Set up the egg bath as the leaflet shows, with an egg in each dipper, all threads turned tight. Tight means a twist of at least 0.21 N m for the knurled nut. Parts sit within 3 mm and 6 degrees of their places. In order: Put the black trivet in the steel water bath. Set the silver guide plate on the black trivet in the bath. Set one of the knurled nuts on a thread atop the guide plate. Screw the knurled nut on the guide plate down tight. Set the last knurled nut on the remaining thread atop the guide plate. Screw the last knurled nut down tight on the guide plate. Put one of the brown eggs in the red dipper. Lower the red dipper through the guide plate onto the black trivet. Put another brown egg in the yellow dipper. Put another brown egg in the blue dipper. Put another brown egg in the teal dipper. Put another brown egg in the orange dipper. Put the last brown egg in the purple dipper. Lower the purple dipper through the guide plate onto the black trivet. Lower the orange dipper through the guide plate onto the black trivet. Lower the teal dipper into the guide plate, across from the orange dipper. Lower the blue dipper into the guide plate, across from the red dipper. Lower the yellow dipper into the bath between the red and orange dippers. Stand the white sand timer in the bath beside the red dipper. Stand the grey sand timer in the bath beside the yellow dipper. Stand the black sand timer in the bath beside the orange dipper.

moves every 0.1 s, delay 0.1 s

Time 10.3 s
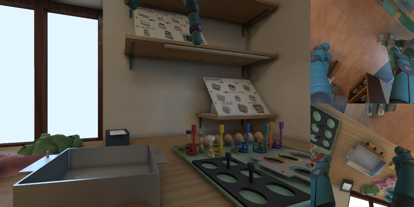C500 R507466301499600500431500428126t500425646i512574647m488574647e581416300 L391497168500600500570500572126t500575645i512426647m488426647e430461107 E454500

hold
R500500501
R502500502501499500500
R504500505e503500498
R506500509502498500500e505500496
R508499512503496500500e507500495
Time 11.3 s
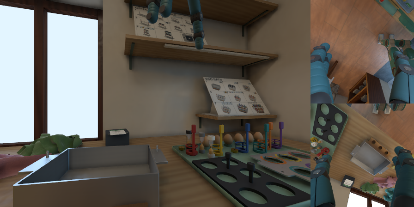C500 R513466309500600506437505423126t500425646i512574647m488574647e586417298 L391497168500600500570500572126t500575645i512426647m488426647e430461107 E454500

R522499522504492498500e515504491
R525500522504492498500e517506491
R527501522504492498500e518507490
R529502522503491497500e518509490
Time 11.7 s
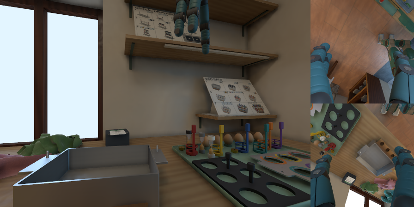C500 R523466319501599512446510416126t500425646i512574647m488574647e593419295 L392497168500600500570500572126t500575645i512426647m488426647e430461107 E454500

R531504521502490497500e519511491
R532506519501489497500e520512492
R533508517501488497500e520514492
R532511516500488497500
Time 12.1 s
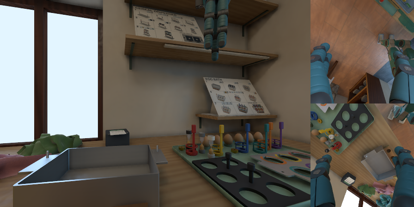C500 R536468328502599514461514409126t500425646i512574647m488574647e601424291 L392497168500600500570500572126t500575645i512426647m488426647e430461107 E454500

R531513514499488497500
R530515512498487498500e518519496
R527517510497486498500e517521499
R524519508497486498500e515521500
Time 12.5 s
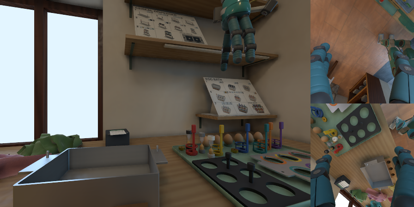C500 R549474333502599512479513403126t500425646i512574647m488574647e609431288 L392497168500600500570500572126t500575645i512426647m488426647e430461107 E454500

R522520506497487498500e513520500
R519520504496487499500e512520500
R516520503496486499500e510519501
R513519503497487499500e508518501
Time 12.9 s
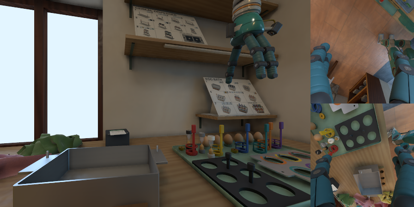C500 R558483336501600507500507400126t500425646i512574647m488574647e615440288 L392497168500600500570500572126t500575645i512426647m488426647e430461107 E454500

R511518502497488500500e507517502
R509517500496489500500e506516502
R507515500497490500500e505513502
R504513500498492500500e503511502
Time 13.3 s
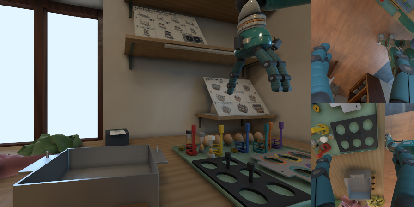C500 R563491336500600502517502402126t500425646i512574647m488574647e619448289 L392497168500600500570500572126t500575645i512426647m488426647e430461107 E454500

R503509500498494500500e503508502
R502507500498495500500e502506502
R501504500e501504501
R500502500500499500500
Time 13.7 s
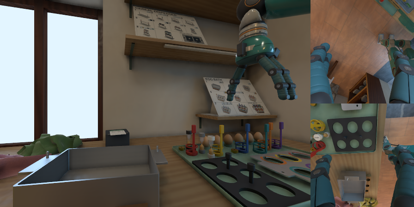C500 R564495336500600500526500403126t500425646i512574647m488574647e620452290 L392497168500600500570500572126t500575645i512426647m488426647e430461107 E454500

hold
hold
hold
R498505506t500507500i500494500m500494500
R496511513t500512500i500488500m500488500
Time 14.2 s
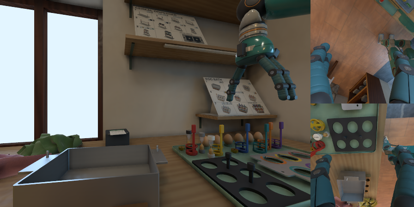C500 R564494336500600500527500404126t500425646i512574647m488574647e620452290 L392497168500600500570500572126t500575645i512426647m488426647e430461107 E454500

R494520521t500511500
R493529526t500506502i500496501m500496501
R494542523t500498500i500499500m500499500
R496551515t500499499i500499499m500499499e494501513
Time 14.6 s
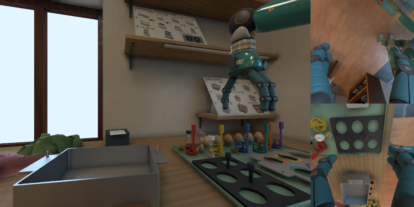C500 R562503345500600500526500404109t500437646i512562647m488562647e617451295 L391497168500600500570500572126t500575645i512426647m488426647e430461107 E454500

R498551507t500500498i500498499m500498499e497503509
R499545502t500503500i500500499m500500499
R501534499t500515502i500490502m500490502
R501522499t500502500i500499500m500499500
